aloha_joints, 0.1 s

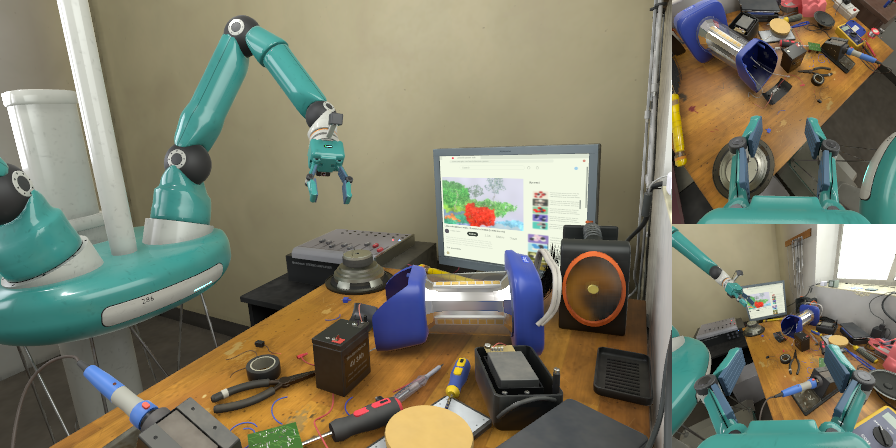R joints 51 26 106 58 91 37, 420 -331 1024, 42 90 -7, 90 -43 -6, 96. L joints 23 12 127 55 36 68, 459 220 965, 45 -60 -66, -68 -71 17, 55. Torso joints 519. Camera 954 -471 1101, -56 80 -23, 83 56 -9
[0.399, 0.201, 2.212, 0.963, 0.627, 1.192, 0.58, 0.889, 0.456, 1.849, 1.011, 1.597, 0.649, 1.00, 0.519]

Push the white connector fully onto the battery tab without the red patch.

[0.216, 0.218, 2.260, 0.921, 0.381, 1.445, 0.46, 0.889, 0.457, 1.848, 1.011, 1.598, 0.649, 1.00, 0.519]
